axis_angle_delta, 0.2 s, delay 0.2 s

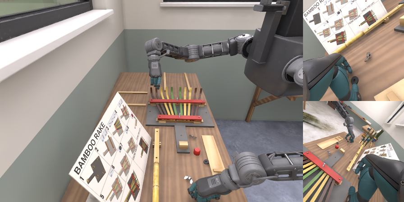R 622 -51 181, 0 0 -100, 9 100 0, 25, tips 16 19 106, 16 75 108, 6 43 74, -10 40 66. L 534 476 -7, 0 0 -100, -99 17 0, 20, tips 17 -23 107, 17 -73 108, 6 -43 74, -10 -40 66. Base. Camera 771 818 650, -11 -84 -54, -99 14 0

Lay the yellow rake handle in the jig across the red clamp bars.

right position: 0.0 0.0 0.0; rotation: -0.33 -0.61 -0.72 0.1; gripper: 2.5; thumb: 0.0 0.0 0.0; index: 0.0 0.0 0.0; middle: 0.0 0.0 0.0; ring: 0.0 0.0 0.0
left position: 0.0 0.0 2.2; rotation: 0.29 0.93 0.23 0.1; gripper: 2.0; thumb: 0.0 0.0 0.0; index: 0.0 0.0 0.0; middle: 0.0 0.0 -0.1; ring: 0.0 0.0 0.0
base: 0.0 0.0 0.0
